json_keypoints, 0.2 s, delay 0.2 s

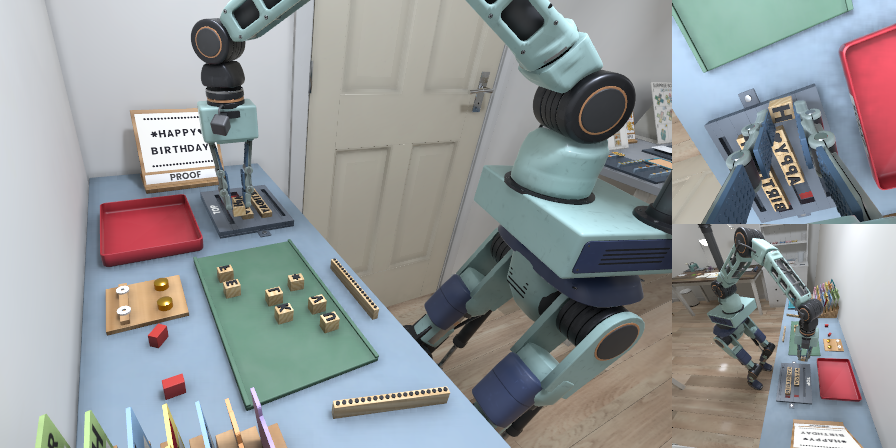R 579 -163 87, -7 0 -100, 98 19 -7, 23. Base. Camera 546 547 427, -21 -85 -48, -98 19 9
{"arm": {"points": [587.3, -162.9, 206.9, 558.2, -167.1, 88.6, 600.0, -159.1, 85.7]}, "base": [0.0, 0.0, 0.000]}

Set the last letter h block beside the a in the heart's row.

{"arm": {"points": [599.8, -272.5, 203.2, 574.4, -278.8, 85.0, 605.9, -270.0, 82.3]}, "base": [0.0, 0.2, 0.000]}
